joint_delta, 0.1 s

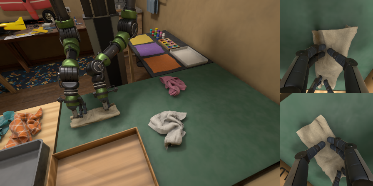R joints 2 -8 93 -15 -47 -155, 472 -255 32, 0 0 -100, -94 34 0, 7, tips 0 -11 145, 12 10 147, -12 16 149. L joints -46 14 67 -34 -56 -121, 473 -116 32, 0 -1 -100, 100 0 0, 4, tips 0 11 146, 12 -10 147, -12 -10 147. Torso joints 737. Base. Camera 985 -63 600, -69 21 -70, 32 95 -4

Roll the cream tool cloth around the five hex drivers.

R499488510497501502499t500500500i500500500m500497499 L493490512499494504501t500500500i500499499m500499500 B500500500
